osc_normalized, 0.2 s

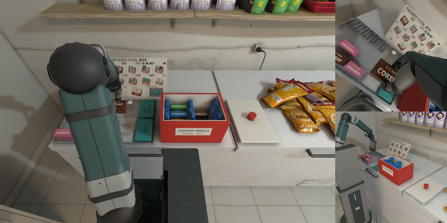R 212 -489 265, 10 32 -94, 0 -95 -32, 28, tips 14 17 124, 16 75 125, 6 45 63. Base. Head -90 48. Camera -59 94 865, 0 -67 -74, -100 0 0

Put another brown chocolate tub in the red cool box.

[0.000, 0.000, 0.000, 0.000, 0.000, 0.000, 0.73, 0.000, 0.000, 0.000, 0.000, 0.000, 0.000, 0.000, 0.000, 0.000, -0.407, 0.000, 0.000, 0.000, 0.000]
